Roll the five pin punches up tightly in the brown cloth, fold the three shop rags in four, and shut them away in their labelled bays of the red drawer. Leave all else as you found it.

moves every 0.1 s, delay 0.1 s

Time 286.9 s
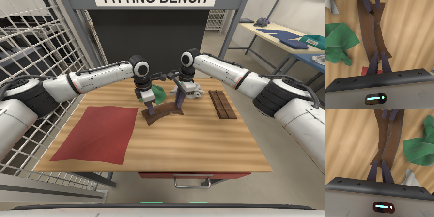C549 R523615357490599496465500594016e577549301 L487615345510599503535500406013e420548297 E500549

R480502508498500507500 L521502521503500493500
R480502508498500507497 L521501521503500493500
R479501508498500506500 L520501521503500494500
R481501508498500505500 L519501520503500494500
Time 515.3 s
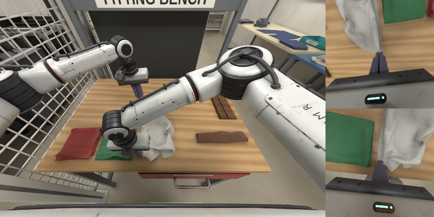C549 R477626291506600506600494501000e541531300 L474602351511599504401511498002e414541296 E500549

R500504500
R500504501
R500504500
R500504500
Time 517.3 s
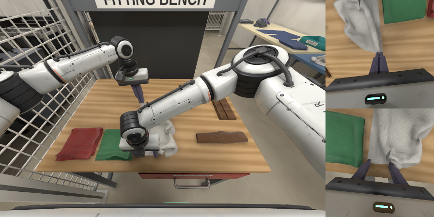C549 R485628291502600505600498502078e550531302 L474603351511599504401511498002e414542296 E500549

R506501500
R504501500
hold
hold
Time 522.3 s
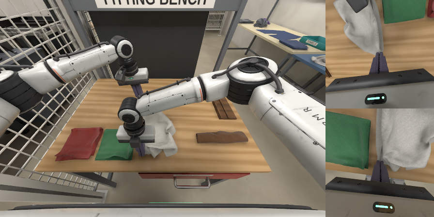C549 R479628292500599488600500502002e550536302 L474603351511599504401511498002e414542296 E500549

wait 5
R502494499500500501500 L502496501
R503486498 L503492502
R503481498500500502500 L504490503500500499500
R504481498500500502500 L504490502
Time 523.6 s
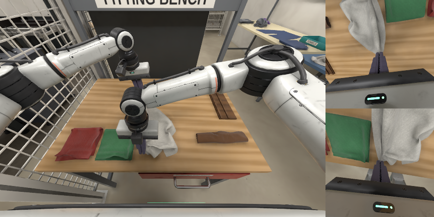C549 R481616291495599488600505501002e557530303 L476596353512599503401512498002e416539297 E500549

R516469497500500504500e527480497 L518479501501500498500
R517469497500500503500e526483496 L518479501501500498500
R516469497500500503500e526486495 L517480502501500497500
R516469497499500503500e526487494 L518480502501500497500
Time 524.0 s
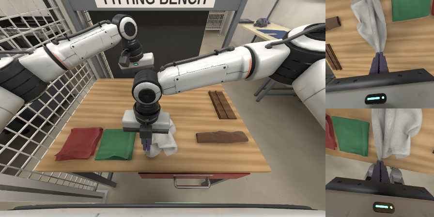C549 R488603290489599489599511501002e569522302 L484587353515599505401516498002e421535298 E500549

R516468497500500503500 L518480501501500497500
R516468497500500503500 L518479502501500497500
R515469497500500504500 L518479502501500497500
R515469497500500504500 L518480502501500498500
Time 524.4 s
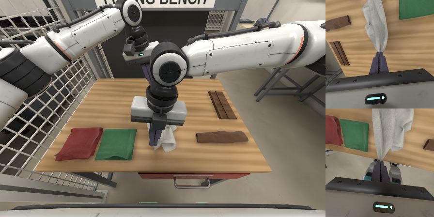C549 R495588289484598489599516501002e580516299 L492578354520598506402520498002e426531300 E500549

R516469497500500503500 L518480502501500498500e514486501
R517469497500500503500 L518480501501500497500
R522473498500500504500 L523481501501500496500
R527477499500500505500 L529483501501499495500
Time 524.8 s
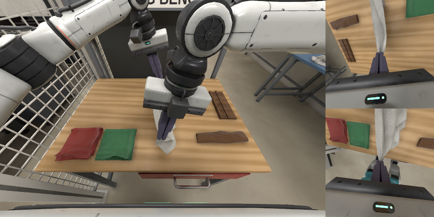C549 R502574288478597490597522501002e592512294 L500569355524597507403524499002e432526300 E500549

R530478499500500505500 L532483501501499495500
R529478499500500505500e534501477 L531483501502500496500
R529478498500500504500e531501476 L530483501502500496500
R529478498500500504500e530504475 L531483501501500495500
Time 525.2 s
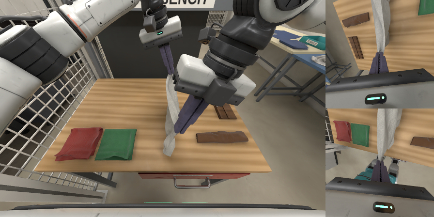C549 R514564287470595490595530501002e608513285 L513562356530595509405530499002e441523300 E500549

R530478499500500505500e527507475 L531484501501500495500
R527479499500500504500e524505476 L529484502502499495500
R516488499500500502500 L518490501
R505496500 L505497500
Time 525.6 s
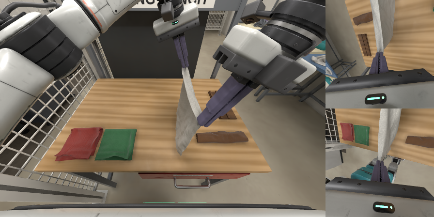C549 R527554287463592491593537501002e621515273 L526554356536593511407537499002e452519299 E500549

hold
hold
hold
hold
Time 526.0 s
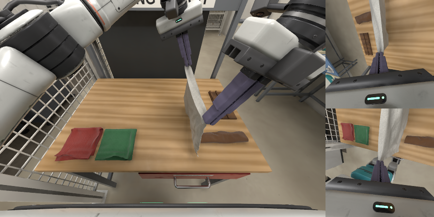C549 R529553287463593491593537501002e622515272 L528554356537592511407538498002e453518299 E500549

hold
hold
hold
hold
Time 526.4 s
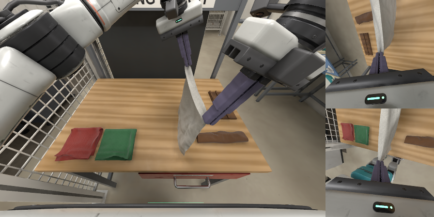C549 R529553287463592491593537501002e622515272 L528554356537592511407538498002e453518299 E500549

hold
hold
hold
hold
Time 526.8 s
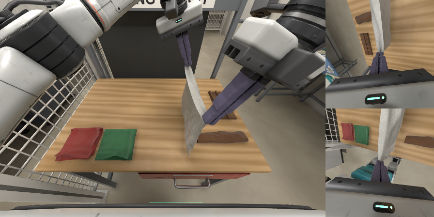C549 R529553287463592491593537501002e622515272 L528554356537592511407537498002e453518299 E500549

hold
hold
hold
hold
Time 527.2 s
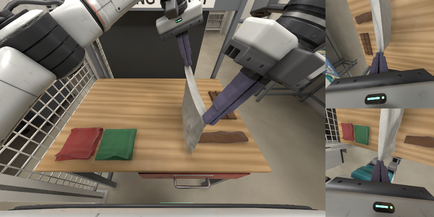C549 R529553287463592491593537501002e622515272 L528554356537592511407537498002e453518299 E500549

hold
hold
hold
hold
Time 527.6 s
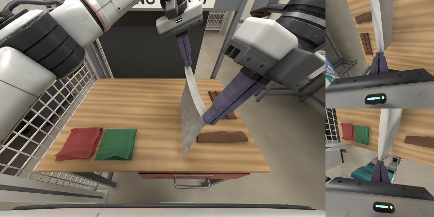C549 R529553287463592491593537501002e622515272 L528554356537592511407537498002e453518299 E500549

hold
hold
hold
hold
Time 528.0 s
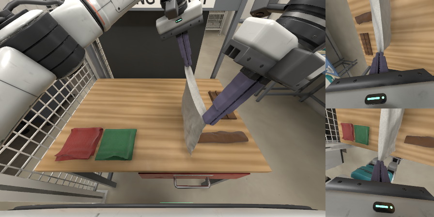C549 R529553287463592491593537501002e622515272 L528554356537592511407537498002e453518299 E500549

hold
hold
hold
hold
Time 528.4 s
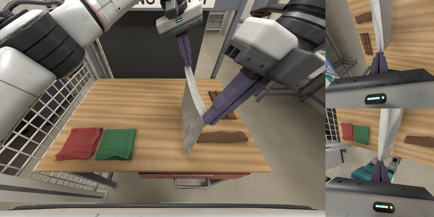C549 R529553287463592491593537501002e622515272 L528554356537592511407537498002e453518299 E500549

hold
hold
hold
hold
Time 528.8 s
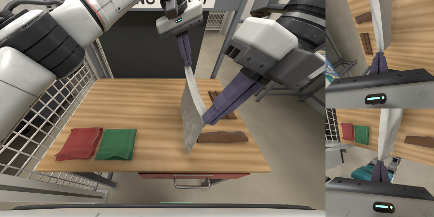C549 R529553287463592491593537501002e622515272 L528554356537592511407537498002e453518299 E500549

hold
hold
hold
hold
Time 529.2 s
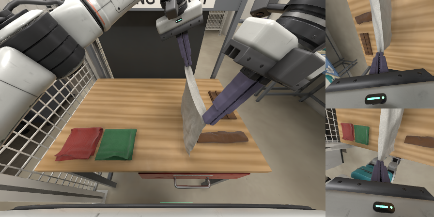C549 R529553287463592491593537501002e622515272 L528554356537592511407537498002e453518299 E500549

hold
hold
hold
R489507500 L490507501500500502500
R479514500500500499500 L479513501500500504500
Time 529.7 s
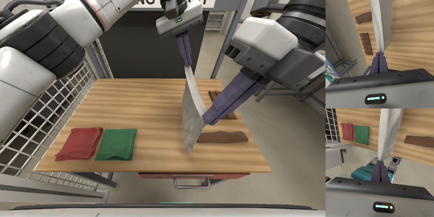C549 R529553287463592491593537501002e622515272 L528554356537592511407537498002e453518299 E500549

R475516501500500498500 L474516501499500503500
R475515500500500498500 L474516500499500502500
R476515499 L476516500499501502500
R476515500500500499500 L476516500499501503500e479506500
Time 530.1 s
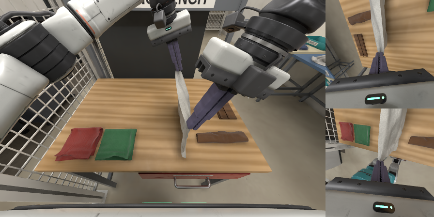C549 R519560287466593490594534501002e614514280 L518560356533594511406533498002e444522300 E500549

R476516500 L476516500499500503500
R476516500500500499500 L476515500
R476515500501500499500 L476516500499500502500
R476515500501500499500 L476516500500500503500
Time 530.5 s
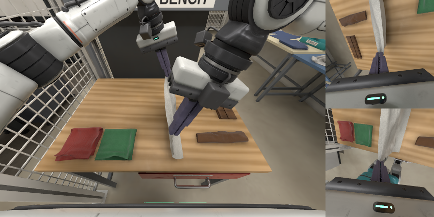C549 R508567286468594490595532501002e604513288 L507567356530595510405530498002e435526301 E500549

R476515500500500499500e477496512 L476516500500500503500
R476515500500500499500e474498512 L476515500499500502500
R476515500e474500511 L476515500499500502500
R476516500500500499500 L476516500499501503500
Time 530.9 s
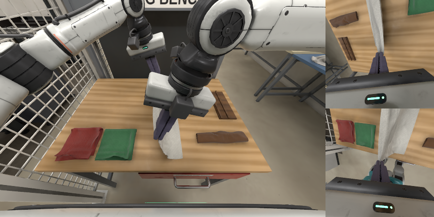C549 R497574286470595490595530501002e592513294 L496574356526596510404526498002e426530300 E500549

R475516500 L475516500499501503500
R474517500 L473517500500500503500
R473517500500500501500 L472518500500500503500
R472517500 L473517500499500503500
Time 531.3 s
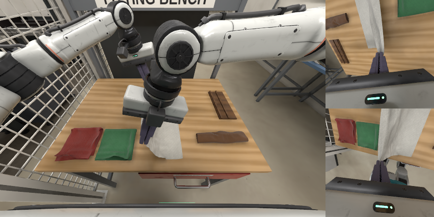C549 R486581286471595490596529501002e580514298 L485581356522597509403522499002e419534298 E500549

R473517500500500501500 L473517500499500503500
R473517500 L472517500500500503500e482503493
R472517499500500502500 L472517500500500503500
R473517499 L473517500499500503500
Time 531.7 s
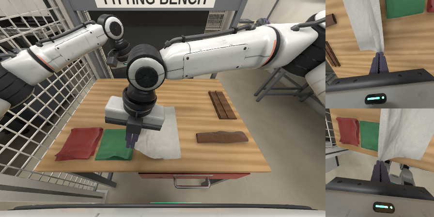C549 R474589286471595489596529501002e568518301 L473589356518598508402518498002e411536295 E500549

R473517500 L473518500499500503500
R474515501500500501500e474506500 L475516500
R485509500 L484509500500500501500
L495503500500500501500
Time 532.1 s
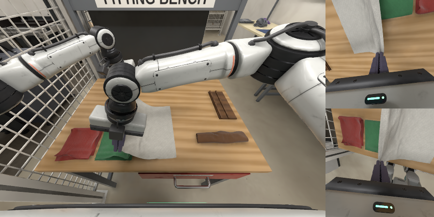C549 R462596286470595489595531501002e556522302 L461597356515599507401515498002e405539292 E500549

R501500500
hold
hold
hold
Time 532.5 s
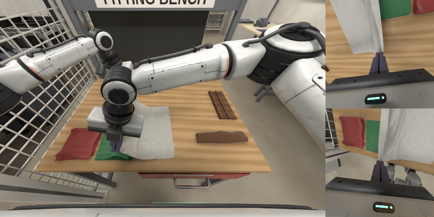C549 R461597286469594489595531501002e555523302 L460597356514599507401514498002e405540292 E500549

hold
hold
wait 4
R509499501500499499500 L507501500501499502500
R518498502 L513502501501499504500
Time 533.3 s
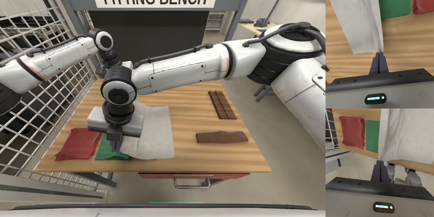C549 R461597286469595489595531502002e555522302 L460597356513599507401514498002e405540292 E500549

R522497502500499499500 L517501502501499505500
R522497502500498498500 L517501502501498505500
R521497502 L515502501502498505500
R521499502500499498500 L515503501502499504500
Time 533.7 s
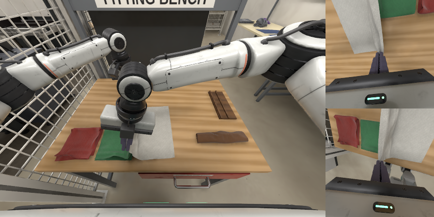C549 R471596287472595489596529504002e563522302 L467598357506599509400506496002e411539295 E500549

R521505502500499498500 L516507502502499505500
R520511502500498499500 L516511501502499507500
R519515502 L516514501503499507500
R519515501501499500500e518503498 L516513501503499507500
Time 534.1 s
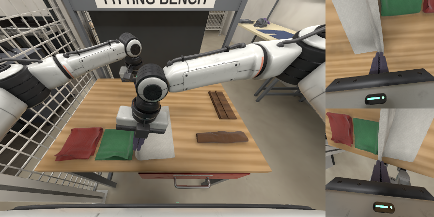C549 R480599288473596488596528506002e571523302 L474602357497599512400498494002e419539298 E500549

R518514501 L514513500502499506500
R517514501500499501500 L513513500501499505500
R516515501 L513513500501500504500
R515515501500500501500 L514513500502500504500
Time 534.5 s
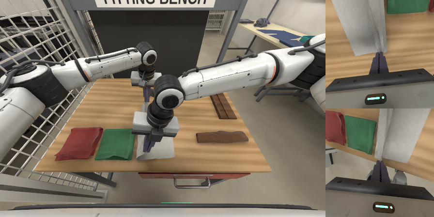C549 R488605288472595489596529507002e579525301 L480607357488598514401489493002e429540300 E500549

R515514501 L513513500502500505500
R516515501500499501500 L513513500501500505500
R515515501 L513512501501499504500
R515514501500500501500 L513513501502499504500e521501500
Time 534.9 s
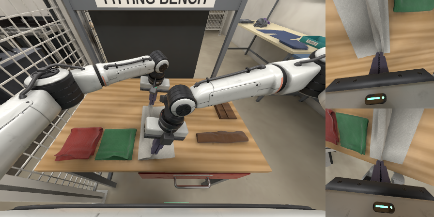C549 R494612289471595489595530508002e586529300 L486613358481597516402482492002e438543301 E500549

R514513501501500501500 L513512500502500504500e523502500
R513512501 L512510500501501504500
R513512500500500501500 L511510500501501503500
R512511501 L511510500502500503500
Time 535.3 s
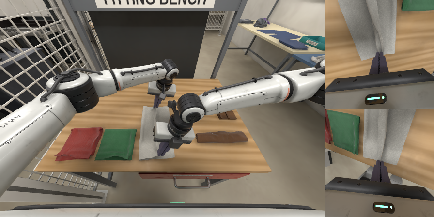C549 R500618289469595489595531508002e592533298 L492619358475595518403476492002e448545301 E500549

R512511501500500501500 L512510500501500504500
R513511500 L512510500501501504500
R513511500500500501500 L512510500502501503500
R512511501 L511510500502500503500
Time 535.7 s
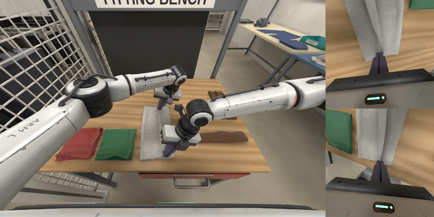C549 R506623290468594489594533508002e598536295 L497623358470593520405471492002e457547299 E500549

R507507501500500501500 L506506500
R502502500
L500500500
hold
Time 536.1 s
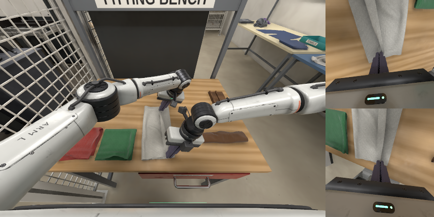C549 R509625290467594489594534508002e602538293 L499625358468592521405469491002e463549298 E500549

hold
hold
R502500500500500500510 L502500501499500500510
R505499501500500500516 L505500501499500500516
R507499501 L507500500
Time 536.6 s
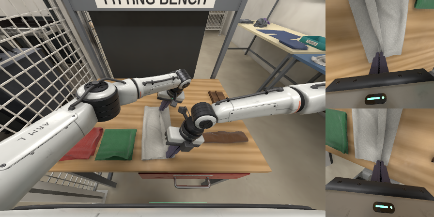C549 R509625290467594489594534508002e602538293 L499625358468593520405469491002e464549298 E500549

R506499500500500500525 L506499500501500500525
R505499500e503496498 L505499500
R505499500500500500517 L505499501500500500511
R506499500 L505499501
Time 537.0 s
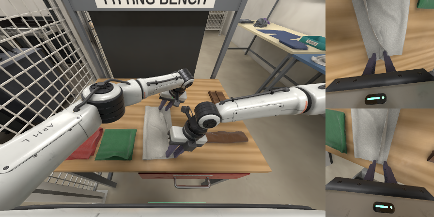C549 R511625290467594489594534508027e604537291 L502625358468593520405469491027e467549297 E500549

R506500500 L505500500
R503500500
L500500500
hold
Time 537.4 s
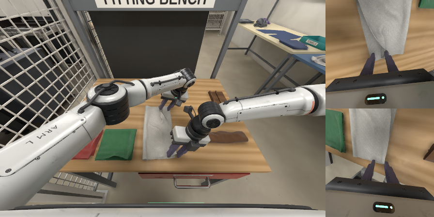C549 R514625290467594489594534508036e606537290 L504625358468593520405469491036e470549296 E500549

hold
R503495502501499499500
R505492503502499498500
R503494501
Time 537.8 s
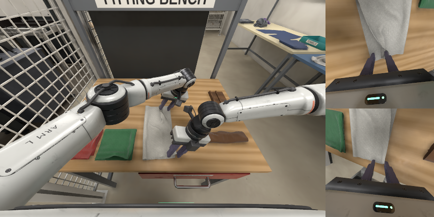C549 R514624290467594490594534509036e607536290 L504625358468593520405469491036e470549296 E500549

R501498500
hold
hold
hold
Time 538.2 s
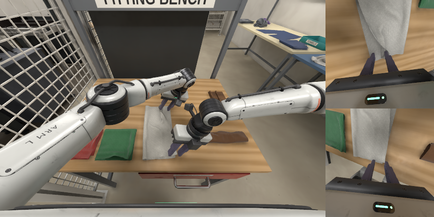C549 R515622291468594491594532510036e607535290 L504625358468593520405469491036e470549296 E500549

R503494503502497499500 L505499500500500494500
R506489506505495498500 L511499500500500489500
R507486506505496497500 L512498500500500487500
R508487506505496497500 L512498500500501486500
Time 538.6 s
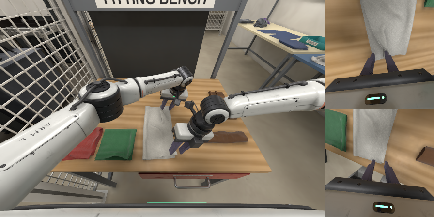C549 R517619292471595494594530515036e608533289 L507624358478595520402480491036e465549297 E500549

R506488507504494497500 L511497500500500487500
R504490508504493497500 L510496499500500489500
R505491507503493497500 L509495499500500490500
R505491507503493497500 L509495500500500489500e482499503
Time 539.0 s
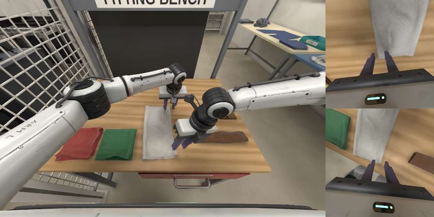C549 R519614296475597498594525525036e608528289 L511623358496598521400498492036e455549300 E500549

R505491508503493497500 L509495500499500489500
R503491507503494498500 L508495499499500490500
R502495505502496499500 L505497499500500494500
hold
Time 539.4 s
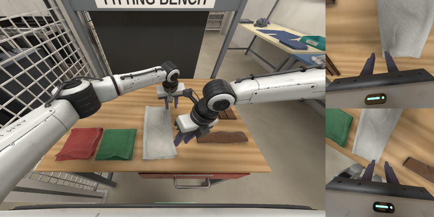C549 R521610299479598500591520535036e607526289 L515621358511597521401513492036e447550300 E500549

R501500500
hold
R500500500500499500500 L499500500500500500494
R502499502501494499500e499495500 L493497500
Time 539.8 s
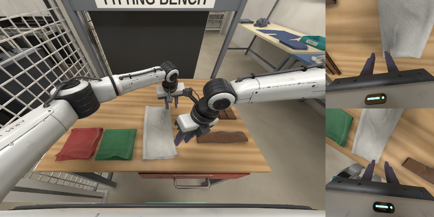C549 R521610299479598500591520536036e607525289 L515621358512597521401514492036e446550300 E500549

R504497505503488498500 L487495500500500501489
R505496506503486498500 L484493501500500502500
R506496506503485499500 L485493500500500502485
R506496506503485499500 L485493500
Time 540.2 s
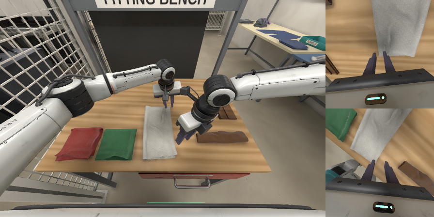C549 R523609301481598500584516552036e607524289 L510618358510597521401512492020e442549301 E500549

R505496506503486499500 L485494500499500502497
R505497505503486499500 L483500500499500503500
R506498505502486499500 L482506499500500503500
R506499506502487499500 L481509499500500503500
